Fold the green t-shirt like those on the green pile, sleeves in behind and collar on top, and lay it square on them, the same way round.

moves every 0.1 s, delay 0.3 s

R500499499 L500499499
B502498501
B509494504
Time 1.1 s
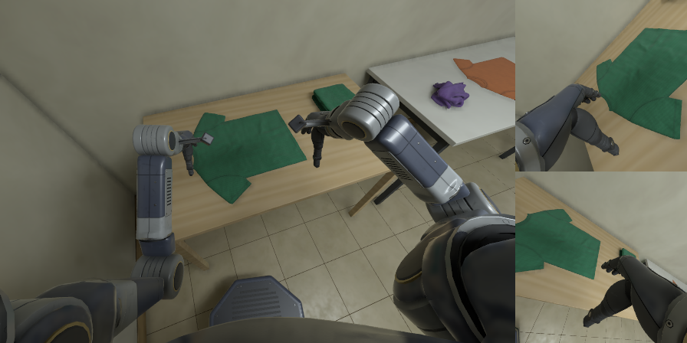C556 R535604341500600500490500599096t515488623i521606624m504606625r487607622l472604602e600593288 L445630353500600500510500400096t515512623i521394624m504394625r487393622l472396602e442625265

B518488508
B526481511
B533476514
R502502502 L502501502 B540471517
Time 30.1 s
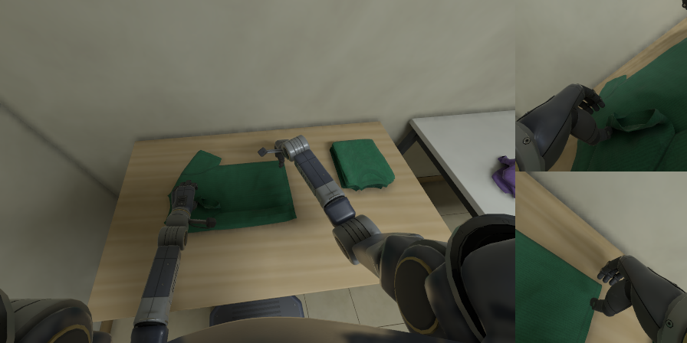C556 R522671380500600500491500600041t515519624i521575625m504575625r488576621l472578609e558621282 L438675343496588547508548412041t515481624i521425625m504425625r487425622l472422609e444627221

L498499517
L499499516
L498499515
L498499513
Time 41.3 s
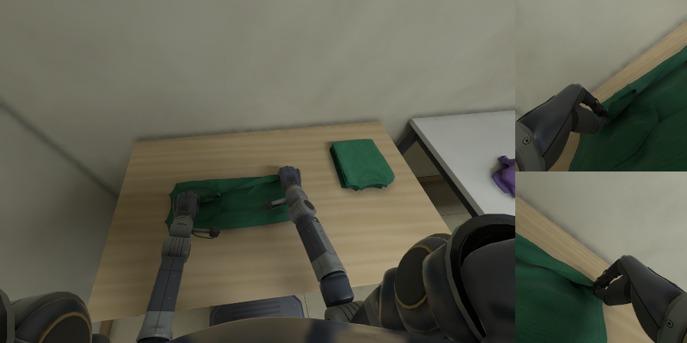C556 R524676362495585552492448585000t516540625i522552626m507550626r488547621l472549609e546629239 L441674335495585552508552415000t516461625i521449626m508449626r487453622l472451609e448624212

R501498499499500500500t504538479i496476488m498488493r500501501l500501500 Lt504461479i497522489m497511494r500498500l500499500
Rt501520491i498491496m498499497r499510501l497509501 L500498499499500499500t502479490i499506497m496501497r499489501l497491501
R501497500497500500500t499492499i499512500m497516500r499520501l499521501 L500498499497500499500t499506498i500487500m496485499r499480501l499478501
R501497500496500500500t498478500i499521500m497525501r500524501l501522500 L500497500495500500500t499520499i499479500m498478500r500475500l501478500
R499497499495500499500t498475500i498521499m498523500r501516500l502516499 L499497500494500500500t500525500i499477499m498479500l502484499
R500498499494500499500t499482501i499516499r501509499l501509499 L500498500494500499500t500519501m499486500r501489499l501491499
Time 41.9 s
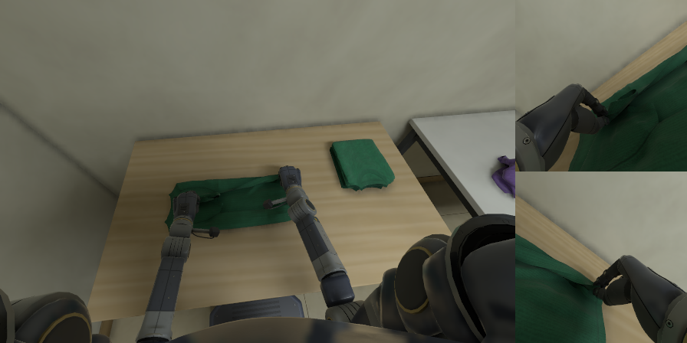C556 R524676362495586551492449586000t517540624i522553626m507552625r487552622l471554610e547629240 L441674335495586551509551414000t516460624i522448626m506448625r487448622l471446610e447624212

R500499500492500499500t500494500i500506499m499504499r500505499l501506499 L500498500493500499500t500507500i500494499m499495500l501494499
R500499500490500499500 L500499500491500499500t500500501i500499500
R500498500488500499500t500501500m500499500 L500500501488500499500
R500498501486500499500t500501500l500501500 L500500501486500499500l500499500
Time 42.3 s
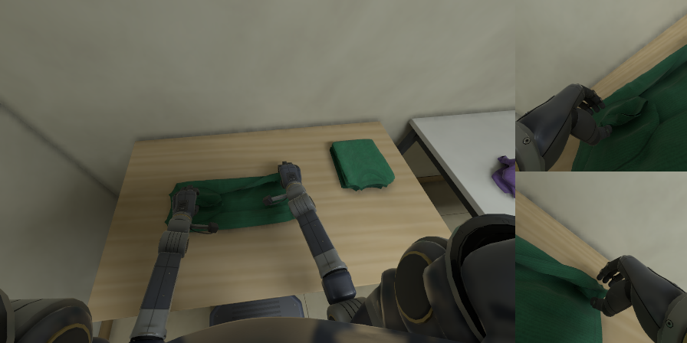C556 R524675362496590544491456589041t515519624i521574626m504575625r488572622l472573609e548629241 L441673335496590544509544411040t515481624i521426625m504426625r487426622l472427609e444625213

R500499501485500498500 L500500501485500498500
R500499500485500498500 L500500501485500498500
R500499499486500498500 L501500500486500499500
R500498499488500499500 L501500499488500499500
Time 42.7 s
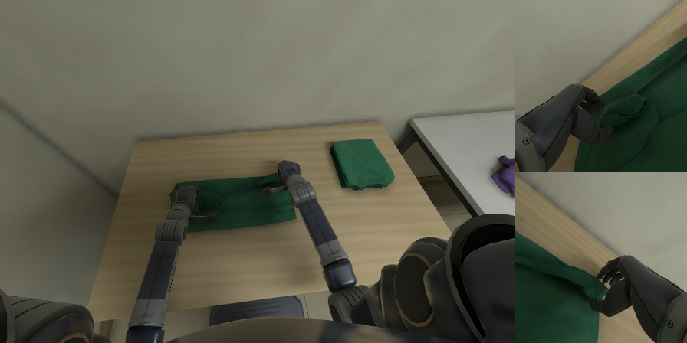C556 R524675362497596527491473596042t515518624i521576625m504575625r487575622l473577609e550629248 L441673335497596527509527404042t515482625i521424625m504425625r487425622l473423609e442626218

R500499497490500499500 L500500497490500499500
R501500495491500499500 L500500496491500499500
R501500493492500499500 L500500493492500499500
R501499492493500499500 L500499490493500499500
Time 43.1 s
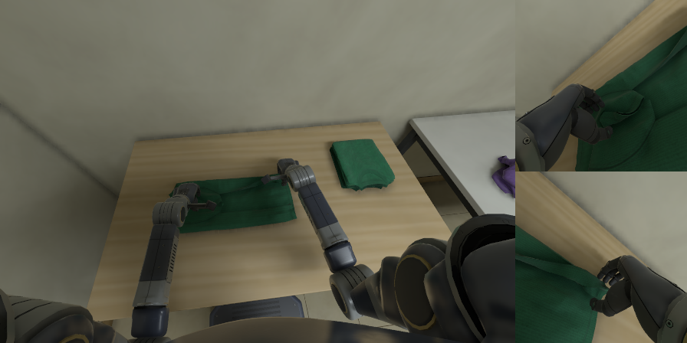C556 R524675361499600506491494599042t515519624i521576625m504575625r487575622l472578609e553629257 L441674334500600506510507401042t515481625i521425625m504425625r487425622l472422609e443628227

R501499490495500499500 L501499489494500499500
R502499489496500500500 L501500488496500500500
R502500489498500500500 L502500487
R501500489 L502499487
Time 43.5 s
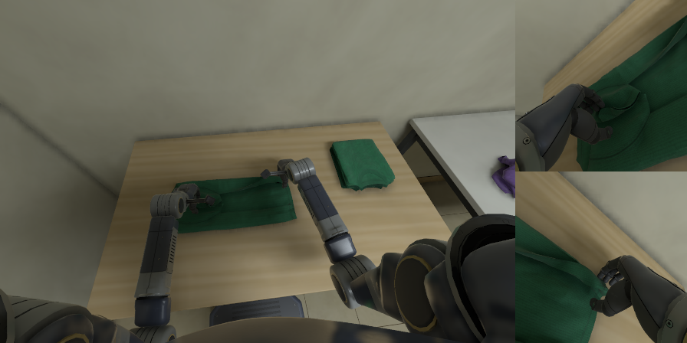C556 R525675357501600493490507599042t515519624i521576625m504575625r487575622l472578609e554628261 L441674331501600493509493401042t515481625i521425625m504425625r487425622l472422609e444629231

R501499488 L501500486
R502499488 L502500485
R502500487 L502500484
R502500487 L502499485
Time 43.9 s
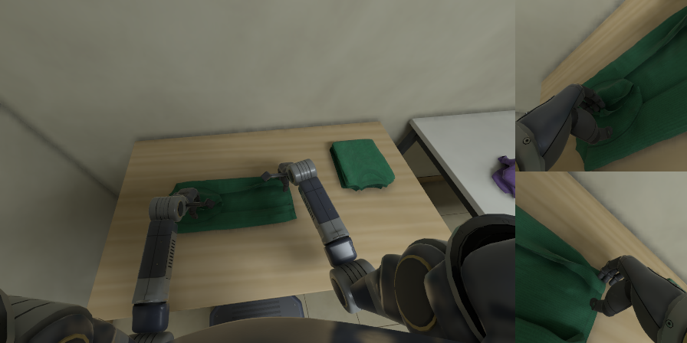C556 R525675353501600490490510599042t515519624i521576625m504575625r487575622l472578609e553629258 L442674326501600490509490401042t515481625i521425625m504425625r487425622l472422609e443629227

R501499487 L502499485
R501499488 L502499485
R502500489 L501500486
R502499489 L501500488
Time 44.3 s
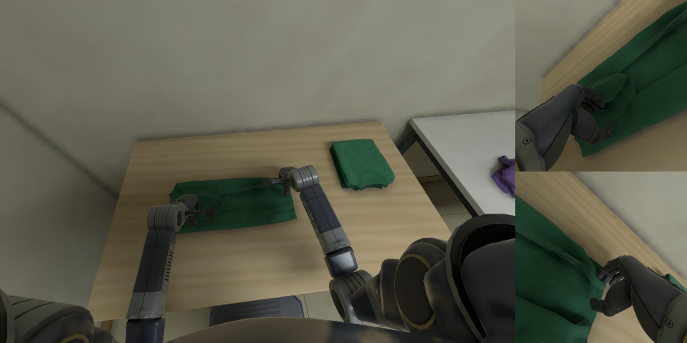C556 R526675348501600490490510599042t515519624i521576625m504575625r487575622l472578609e552629253 L442674320501600490509490401042t515481625i521425625m504425625r487425622l472422609e442627221

R501496490 L502497490
R501492490 L501493490
R501488490 L501488490
R501484490 L501484490
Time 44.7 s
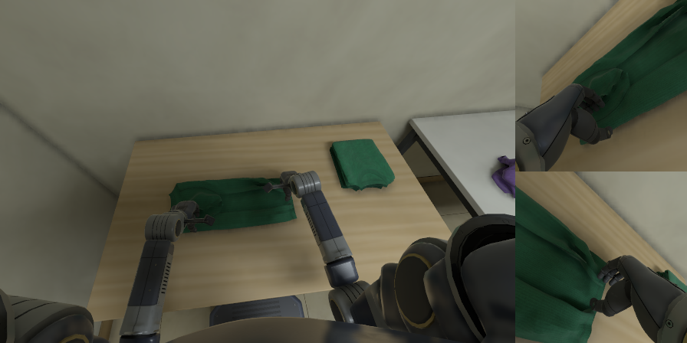C556 R526674343501600490490510599042t515519624i521576625m504575625r487575622l472578609e550629247 L443674313501600490509490401042t515481625i521425625m504425625r487425622l472422609e441625214

R501482491 L501482491
R501482492 L501483492
R500485495 L501487494
R500490496 L501491496
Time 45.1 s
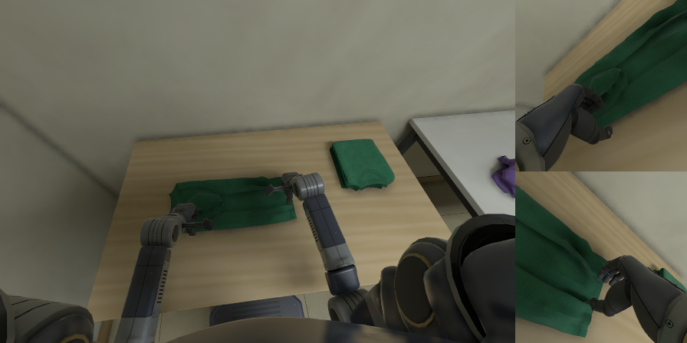C556 R527670339501600490490510599042t515519624i521576625m504575625r487575622l472578609e549629244 L443669310501600490509490401042t515481625i521425625m504425625r487425622l472422609e441624211

hold
L500498499
hold
hold
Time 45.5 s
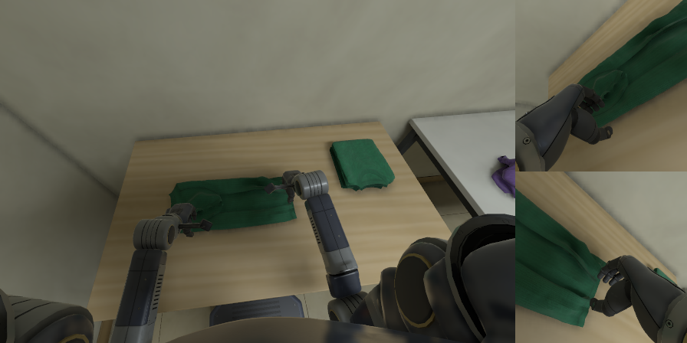C556 R527663337501600490490510599042t515519624i521576625m504575625r487575622l472578609e549629243 L443663308501600490509490401042t515481625i521425625m504425625r487425622l472422609e440624210

R500499499 L500500499 B500500501
B501499507
B502497520
B503495534
B505494546
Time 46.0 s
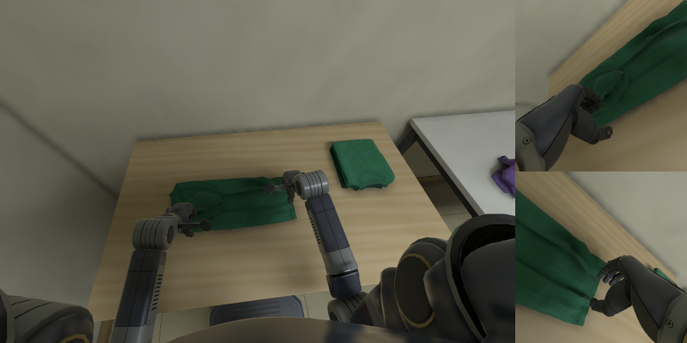C556 R527663337501600490490510599042t515519624i521576625m504575625r487575622l472578609e549629243 L443663307501600490509490401042t515481625i521425625m504425625r487425622l472422609e440624210

B506493556
B507492564
B508491570
B508490572
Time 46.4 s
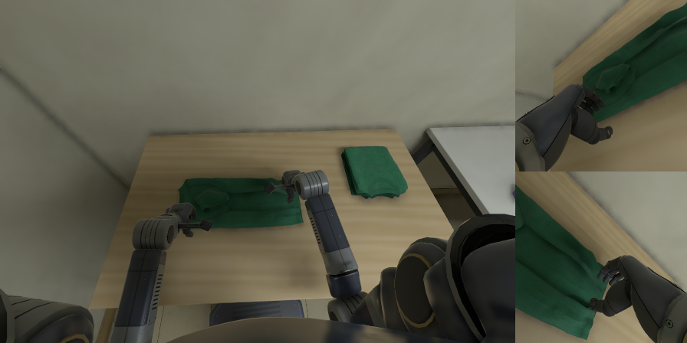C556 R527663337501600490490510599042t515519624i521576625m504575625r487575622l472578609e549629245 L443663308501600490509490401042t515481625i521425625m504425625r487425622l472422609e441624209

B507491571
R501499499 B507492567
B507492561
B505493552
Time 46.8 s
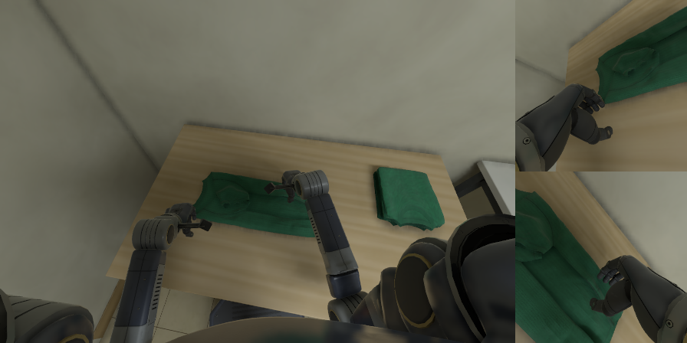C556 R527663337501600490490510599042t515519624i521576625m504575625r487575622l472578609e549629243 L443663307501600490509490401042t515481625i521425625m504425625r487425622l472422609e441624210

B504495541
B503496528
B502498514
hold
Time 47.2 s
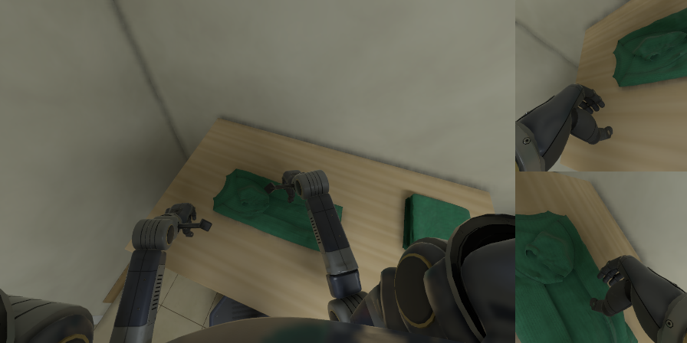C556 R527663337501600490490510599042t515519624i521576625m504575625r487575622l472578609e549629243 L443663307501600490509490401042t515481625i521425625m504425625r487425622l472422609e441624210

hold
hold
hold
hold
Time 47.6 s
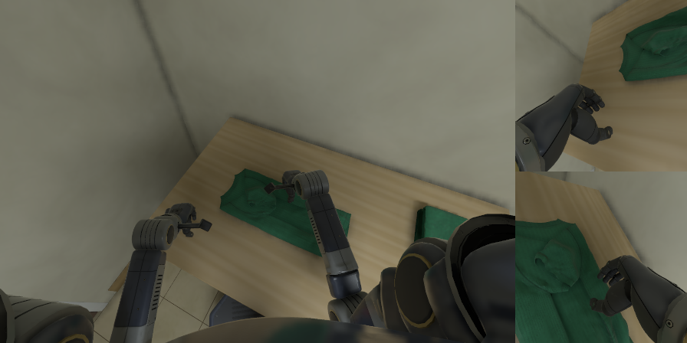C556 R527663337501600490490510599042t515519624i521576625m504575625r487575622l472578609e549629243 L443663307501600490509490401042t515481625i521425625m504425625r487425622l472422609e440623210

R500500500500499500500t500499500m500501500r500501500l500501500 L501500500t500501499i500499500m500499500r500499500l500499500
R498499501500498500500 L502500501500499500500
R496499503500497501500 L503500502501498500500t500501500
R494499504500496501500r500501500 L504500503501497500500
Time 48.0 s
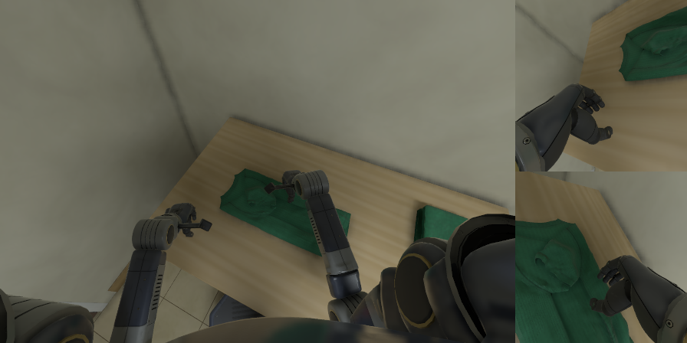C556 R527663337501600490490510599042t515519624i521576625m504575625r487575622l472578609e549629243 L443663307501600490509490401042t515481625i521425625m504425625r487425622l472422609e440624210

R492499505500494501500 L506501504501496500500
R490499507501492501500 L507501505501495499500
R489500509501491501500 L508501507501495499500
R487500510500490502500 L509502508501494500500
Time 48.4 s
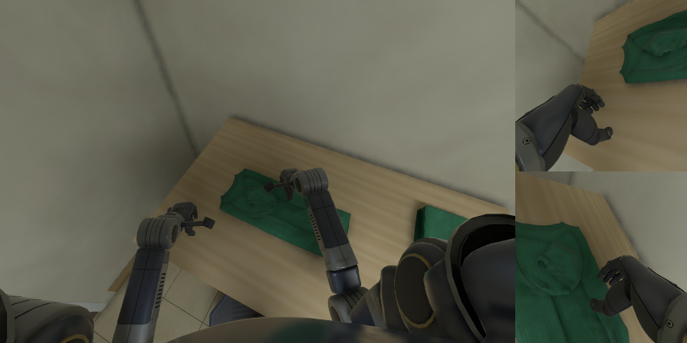C556 R525663339501600490485510598043t515518624i521576625m504576625r487576622l472578609e550629245 L445663309501600491513491401044t515483625i521424625m504424625r487424622l472421609e440624211

R485499512500488502500 L511502509502493500500
R484499513501487502500 L511502509502492499500
R483500513501487502500 L512502510502492499500
R483501514500486502500 L512502511502491499500
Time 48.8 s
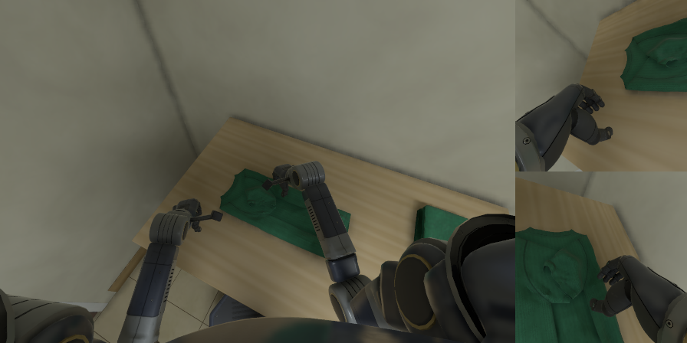C556 R519663343500600491470509595043t515518624i521576625m504576625r487577622l472578609e551629251 L449664312503600493522493403044t515482625i521424625m504424625r487424622l472421609e440625214

R482501515500485502500 L513503511502491499500
R481501515501485503500 L513503511502491500500
R481502515501486503500 L513502512502491500500
R481503515500485502500 L513502512502491499500
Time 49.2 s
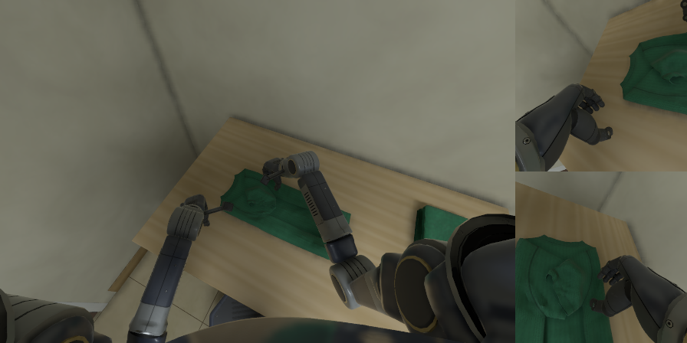C556 R510663351500600491448508585043t515518624i521576625m504576625r487577622l472578609e554628264 L455666318505600497536495407044t515482625i521424625m504424625r487424622l472421609e440627220

R481504515500485502500 L513503511502491499500
R482504514501486503500 L513503511502491499500
R483504513501487503500 L512502510502492499500
R484504513501488502500 L511502509502492499500
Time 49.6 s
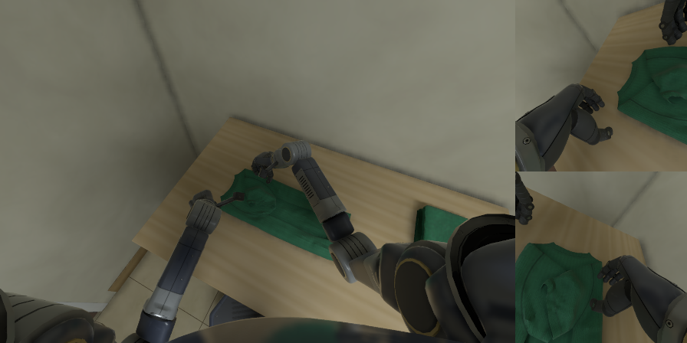C556 R502665358498600491429506571043t515518624i521576625m504576625r487577622l472578609e555624277 L461667324506600500549497413044t515482625i521424625m504424625r487424622l472421609e440629228

R486504512501488502500 L511502509502493500500
R487504510501489502500 L510502508501494500500
R488503509500491502500 L508502507501494499500
R489503508500492501500 L507501506501495499500
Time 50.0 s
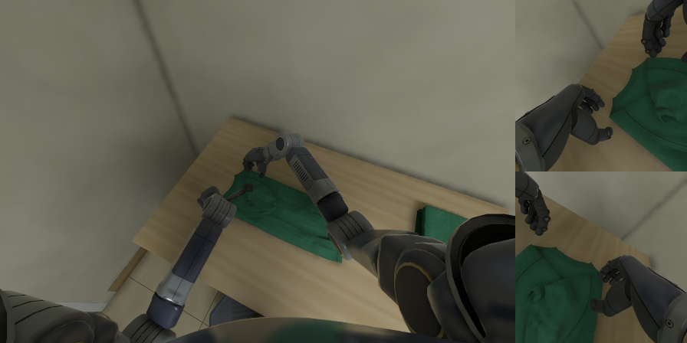C556 R495667363497600491418503557043t515518624i521576625m504576625r487577622l472578609e554620285 L465668328507600504558499419044t515482625i521424625m504424625r487424622l472421609e441629233

R491502506501493501500 L506500505501496500500
R494501504501495501500 L505501503501497500500
R496500503500497501500 L503500502501498499500
R498500501500498501500 L502500500
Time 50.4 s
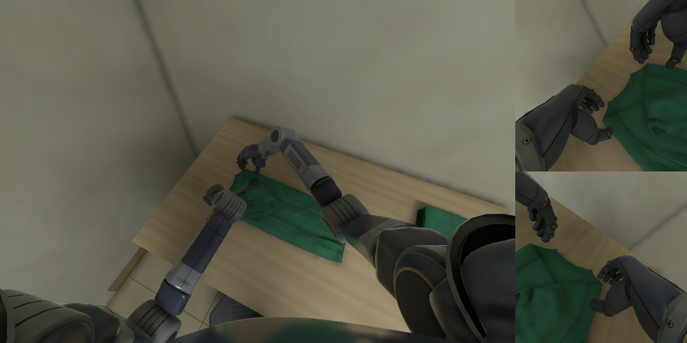C556 R490669368496600491410501544043t515518624i521576625m504576625r487577622l472578609e550614294 L469669331507600506565500424044t515482625i521424625m504424625r487424622l472421609e443629240

R499500500 L501500499500499500500
L500500499
hold
hold
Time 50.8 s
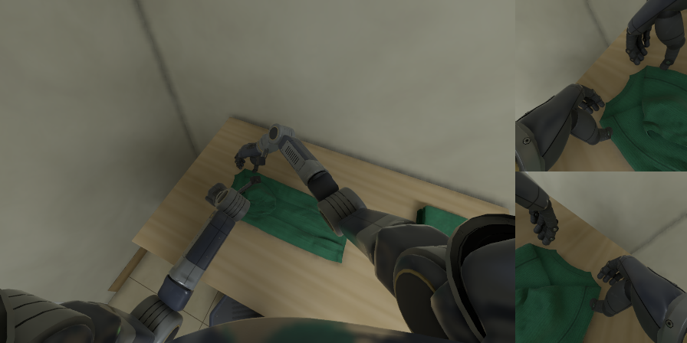C556 R489669369495599491409500541043t515518624i521576625m504576625r487577622l472578609e549612297 L470670332508599507567500426044t515482625i521424625m504424625r487424622l472421609e443629242

R500501498 L500500499
R500503498 L500502499
R500505498 L500505499
R500507499 L500508499
R501509499 L500510500
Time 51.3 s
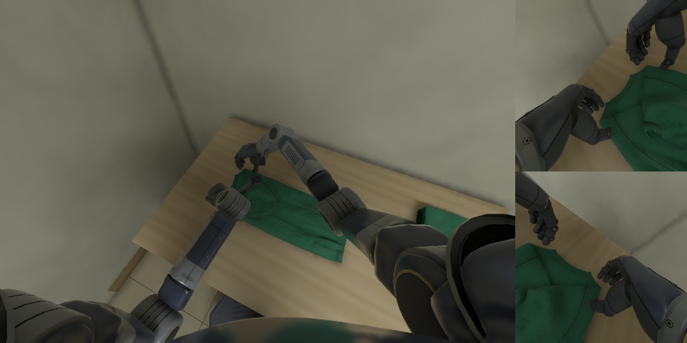C556 R489670369495599491409500541043t515518624i521576625m504576625r487577622l472578609e549612297 L470670332507599507567500426044t515482625i521424625m504424625r487424622l472421609e443629242

R501510498 L500511499
R501511498 L500511499
R501512498 L500512499
R500510498 L500511500
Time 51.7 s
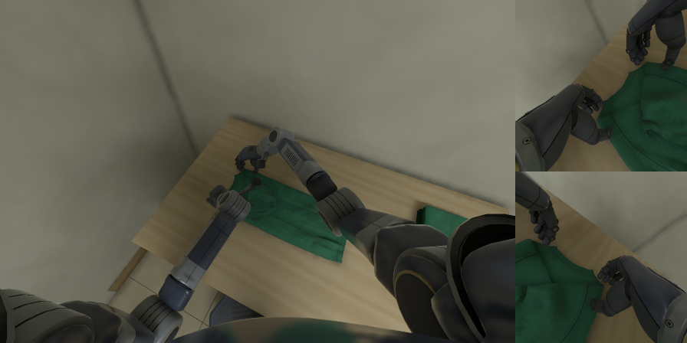C556 R489674369495599491409500541043t515518624i521576625m504576625r487577622l472578609e548612297 L470674332507599507567500426044t515482625i521424625m504424625r487424622l472421609e443629241

R500508498 L500509499
R500505499 L500505499
R500504499 L500503499
L500503499
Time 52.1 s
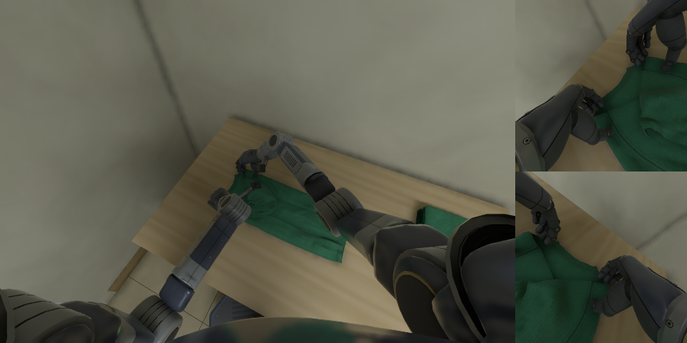C556 R489679369495599491409500541043t515518624i521576625m504576625r487577622l472578609e547613296 L470679333507600507567500426044t515482625i521424625m504424625r487424622l472421609e443629241

R501504498
Lt500501500
hold
Rt500504500i500496500m500496500r500495500l500495500 Lt500496500i500504500m500504500r500504500l500505500
R502503497t500505500i500495500m500495500l500494500 L501502498t500495500i500505500m500505500r500505500l500506500
R504503496r500494500l500494500 L502502497r500505500
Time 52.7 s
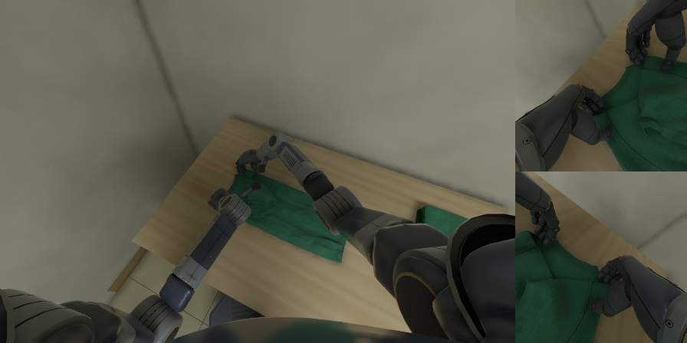C556 R489679370496600491409500541044t515517624i521576625m504576625r487577622l472578609e546612298 L470680333508599507567500426044t515482624i521424625m504424625r487424622l472421609e443629242

R504504496t500505500i500495500m500495500r500494500l500494500 L502502496t500495500i500505500m500505500r500505500l500505500
R504503496t500504500i500495500m500495500r500494500l500495500 L502502496t501495500i500505500m500505500r500505500l500505500
R504503496t499504500r500494500l500495500 L502502496i500505500m500505500r500505500l500505500
R504503496t500503500i500495500m500495500r500494500l500495500 L502502496t500496500i500505500m500505500r500505500l500505500
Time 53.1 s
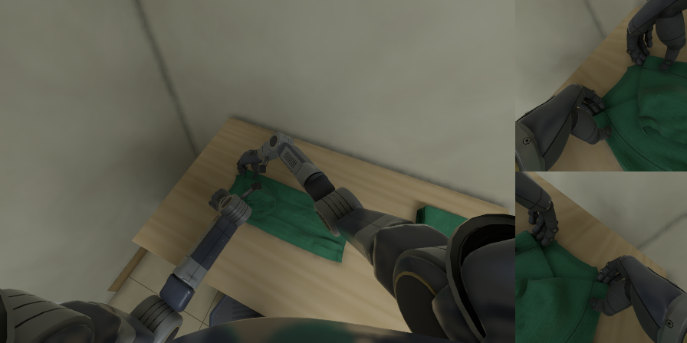C556 R490679369496600491409500541036t515521624i521571625m504571625r487571622l472572609e547612297 L471680333508599507567500426036t514479624i521428625m504428625r487429622l472427609e443629242

R504503496t500503500i500495500m500495500r500494500l500495500 L503502496t500496500i500505500m500505500r500505500l500505500
R504503496t500503500i500495500m500495500r500494500l500495500 L503502496t500496500i500505500m500505500r500505500l500505500
R504503496t500503500i500495500m500495500r500494500l500495500 L503502496t500496500i500505500m500505500r500505500l500505500
R505503497t500503501i500494500m500495500r500494500l501495500 L503502495t500496500i500505500m500505500r500506500l500505500
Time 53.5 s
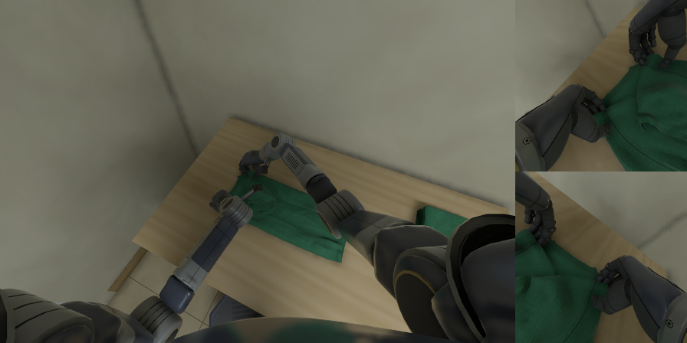C556 R491679368495600491409499541024t515526624i521565626m504565625r487563622l472565609e548614296 L472680331508599507567500426024t515474624i521435625m504435625r487436622l472434609e443629241

R505503497t500503501i500494500m500495500r500494500l501495500 L503502495t500496500i500505500m500505500r500506500l500505500
R505503496t500503501i500493500m500495500r500494499l500495500 L502502496i500506500m500506500r500506500l501505500
Rt499504500i500493499m500495500r500494499l500495500 L501502497t500497501i500506500m500506500r500506500l501505500
Rt499504500i500492499m500495500r500494500l500495500 Lt500497501i500506500m500506500r500506500l500505500
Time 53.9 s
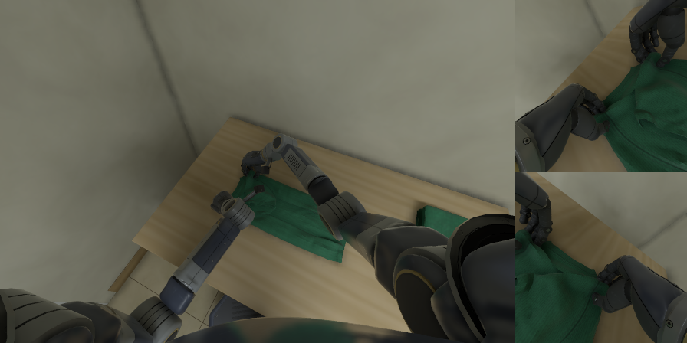C556 R493679368495599491409499541014t516531624i521560626m504559625r487556622l473559609e549614295 L473680330508599507567500426012t515468624i521441626m504440626r487442622l472440609e443629241

Rt499505500i499492499m500494500r500495500l500495500 Lt500496500i500507499m500506499r500506500l500505500
Rt500505500m500494500l500495500 Lt500494499i500508498m500507499r500506499l500505500
Rt500506499i499493498m500494499l500496500 Lt500493499i500508498m500507499l500505500
Rt500504499i500496499m500498499 Lt500497499i500503499m500507499
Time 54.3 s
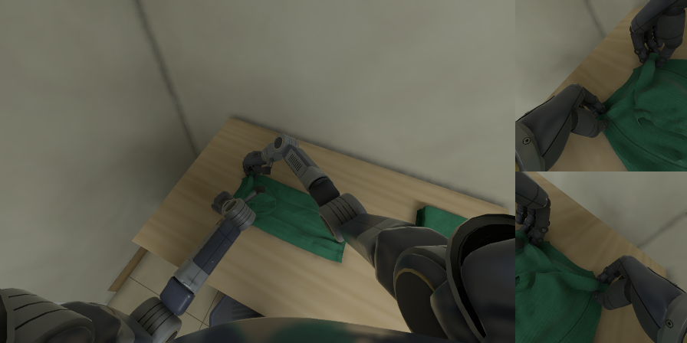C556 R493679367495599491409499541006t515534625i522554626m504555626r487549622l472554609e549615294 L474679330508599507567500426006t515466625i521444627m504445626r487448622l472446609e443629241

Rt501519494i499489496m501494497 Lt502482494i499511496m501505497
Rt503533485i498482492m501491495 Lt504467486i498519492m501509495
Rt505542477i497476488m501488493 Lt506457477i497526488m502512493
hold
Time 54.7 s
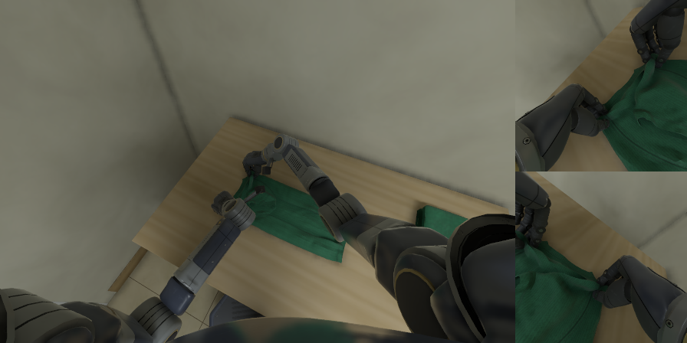C556 R493679367495599491409499541001t515535625i521551626m504551626r487547621l472549609e549615294 L474679330508599507567500426002t515466625i522447626m503449627r487453621l472451609e443629241

Li499526487
hold
Rm503490495 Lm498513492
L500503498t505459477
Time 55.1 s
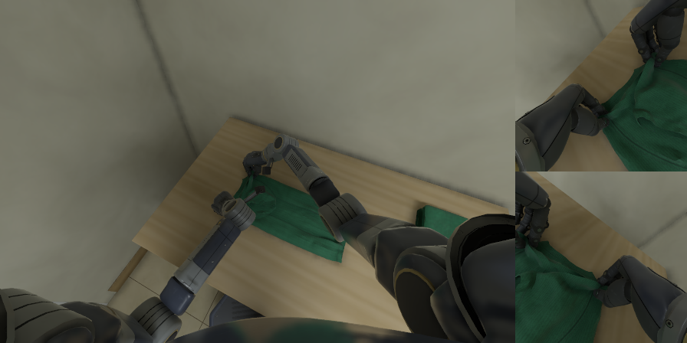C556 R493679367495599491409499541000t515538624i521550626m502549625r487547621l472549609e549615294 L474679330508599507567500426000t516463625i521448626m507449626r487453621l472451609e443629241

hold
Rm498488494
hold
hold
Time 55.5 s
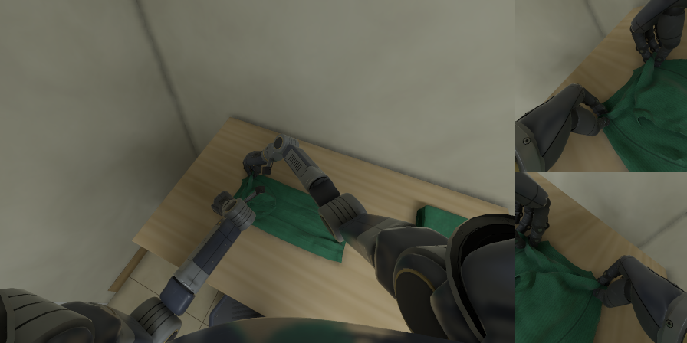C556 R493679367495599491409499541000t516538624i522550626m508550626r487547621l472549609e549615294 L474679330508599507567500426000t516463625i522447626m509448626r487453621l472451609e443629241

hold
R502501498 L501500498
R504498497 L503497497
R507494496500500500500 L505493496500500501500
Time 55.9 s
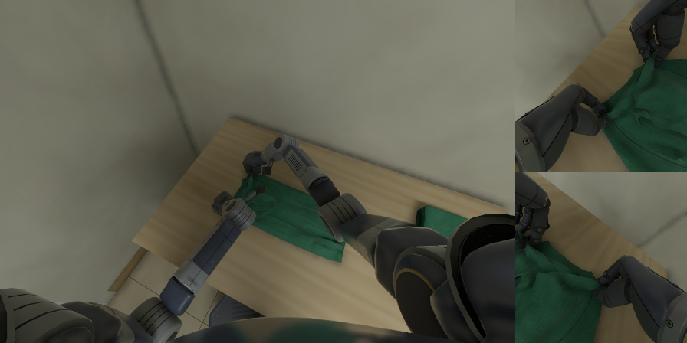C556 R493679367495599491409499541000t516538624i521550626m504549625r487547621l472549609e549615294 L474679330508599507567500426000t516463625i522447626m509448626r487453621l472451609e443629241

R509488495501500501500 L508488495501500502500
R511482494501500502500 L511482493501500502500
R513479493501500502500e513505491 L513479492501500502500
R515476492501500503500 L515476492501500503500
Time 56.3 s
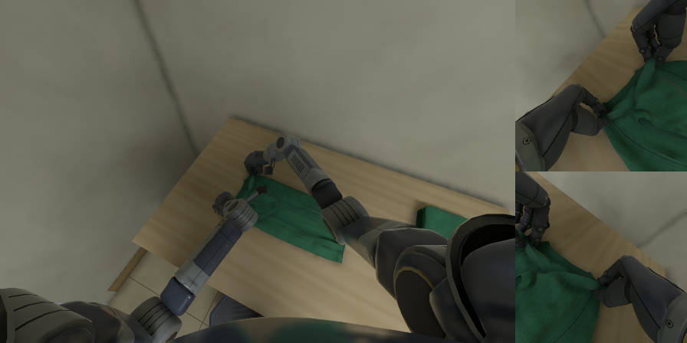C556 R495677366495599491409499541000t516538624i521550626m504549626r487547621l472549609e551616292 L475677328507600507567501426000t517463625i522447626m509448626r487453621l472451609e443629240

R517475491501500503500 L517474492501500503500
R518472491501500503500 L518472491501500503500
R519471490501500503500 L519472490501500503500
R521471489502500503500 L521471489502500504500m496514493
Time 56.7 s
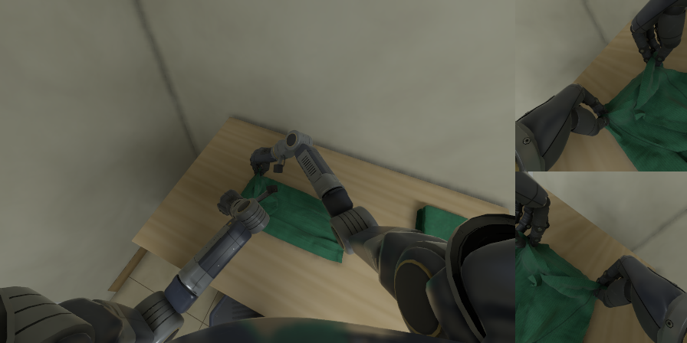C556 R501668363491599493409494541000t516538624i521550626m504549626r487547621l472549609e556619287 L481668325503600509567505426000t517463625i522447626m509448626r487453621l472451609e444629243

R521471489502500504500 L522471489502501504500
R521472489501500504500 L521473489502501504500
R521474490501499503500 L521475489501500503500
R521478490501499503500 L521478489501500503500
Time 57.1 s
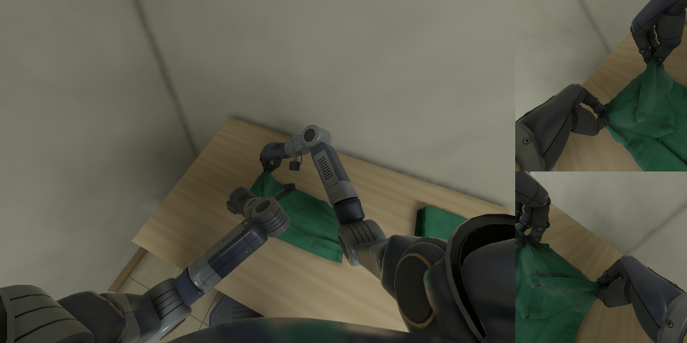C556 R511654358485599497409488541000t516538624i521550626m504549626r487547621l472549609e560622279 L491653321497599512566511426000t517463625i522447626m509448626r487453621l472451609e448628251

R520480490501500504500 L520481490501500504500
R518483490501500503500 L518483491502500503500e523495501
R517486491501500503500 L517486491502500502500e527497487
R515488492501500503500 L515490490501500503500e525497485
